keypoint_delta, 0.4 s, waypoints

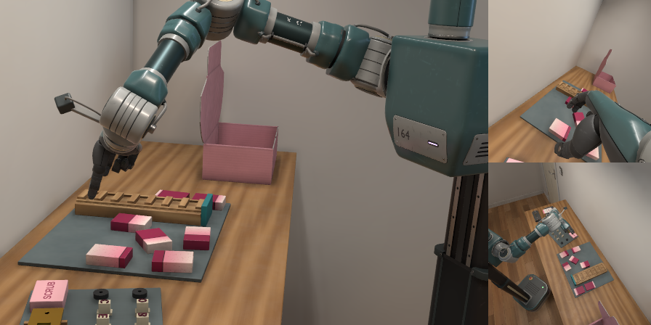R -250 373 1142, -33 92 19, -3 -21 98, 70, tips 15 4 125, 24 89 125, 6 89 125, -10 40 66, -22 39 60. Base. Camera 592, 1 28 96, 100 -5 0

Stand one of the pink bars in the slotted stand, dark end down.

R422582587594505464611529476t500500500i500500499m500500500r500500500l500500500 B500500500
